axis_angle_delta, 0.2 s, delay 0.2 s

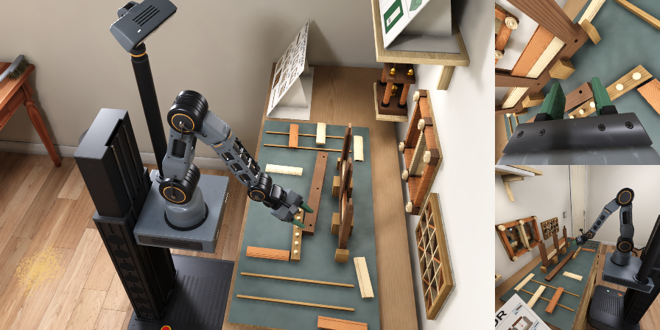R 477 -27 124, 78 -5 -63, -39 -82 -41, 46. Base. Camera 477 -956 1322, -13 68 -72, 99 16 -3

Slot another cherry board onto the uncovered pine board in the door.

position: -4.1 -3.1 -0.9; rotation: -0.47 0.71 0.52 33.2
base: 0.0 0.0 0.0
